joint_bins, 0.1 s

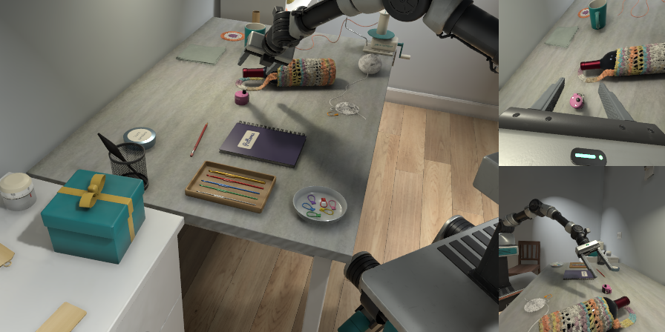R joints 61 64 -12 62 133 -20 99, 244 -795 121, -9 -73 -67, -86 40 -31, 80. Torso joints 165. Camera 886 386 728, -38 -71 -59, -89 45 4

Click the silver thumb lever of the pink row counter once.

128 128 128 128 128 128 128 159 128
